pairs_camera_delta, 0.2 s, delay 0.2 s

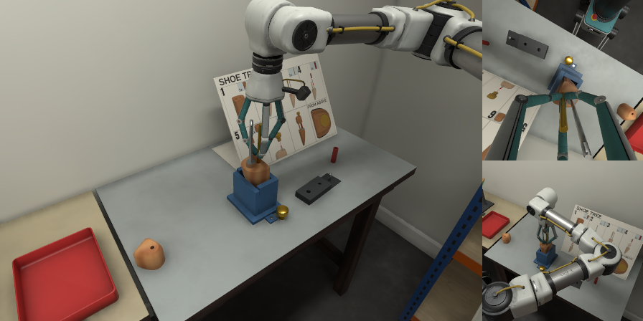R 45 -20 717, -3 79 61, -84 31 -45, 5, tips 0 -8 199, 7 4 199, -9 5 199. Base. Camera 577, -1 -81 -59

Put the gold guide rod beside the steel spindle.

position x=-1 y=+9 z=+7 grip=-5 thumb thumb_x=+0 thumb_y=+10 thumb_z=-4 index index_x=-14 index_y=-7 index_z=-6 middle middle_x=+13 middle_y=-8 middle_z=-6 | base forward=+0 left=+0 turn_left=+0.0
